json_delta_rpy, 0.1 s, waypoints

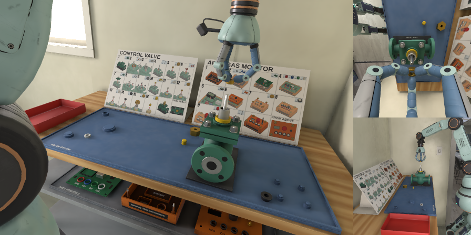R 411 -198 1126, 0 1 -100, 87 -50 -1, 14, tips 0 -16 132, 13 7 133, -13 7 133. Base. Camera -106 -242 1238, 86 30 -41, 36 -93 6

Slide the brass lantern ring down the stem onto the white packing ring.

{"arm": {"position": {"x": -0.1, "y": -0.1, "z": -18.7}, "rotation": {"roll": -0.1, "pitch": -0.2, "yaw": 0.0}, "grip": 0.00, "thumb": {"thumb_x": 0.0, "thumb_y": 3.4, "thumb_z": -1.9}, "index": {"index_x": -5.9, "index_y": -2.9, "index_z": -3.9}, "middle": {"middle_x": 6.5, "middle_y": -2.5, "middle_z": -4.0}}, "base": {"forward": 0.3, "left": 0.1, "turn_left": 0.0}}
